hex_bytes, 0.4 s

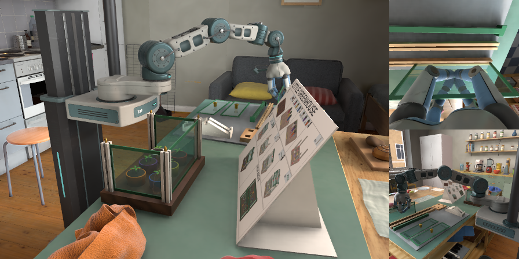R 397 346 1375, 21 98 -6, 90 -17 41, 4, tips 0 -12 156, 12 0 156, 0 11 157, -11 0 156. Base. Camera 1234, 0 35 94, 100 -1 0

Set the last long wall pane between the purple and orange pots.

8377CC689800800800FFF800800800800800800800800800800800800800800800
